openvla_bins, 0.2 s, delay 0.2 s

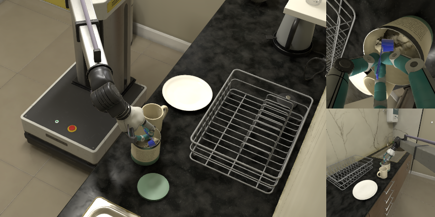R -52 85 1591, 48 49 73, -83 -1 56, 2, tips 0 -9 146, 8 4 146, -8 4 145. Camera 1344, 6 -68 -73

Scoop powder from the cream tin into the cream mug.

118 117 111 136 148 111 0 128 128 128 128 128 128 128 127 128
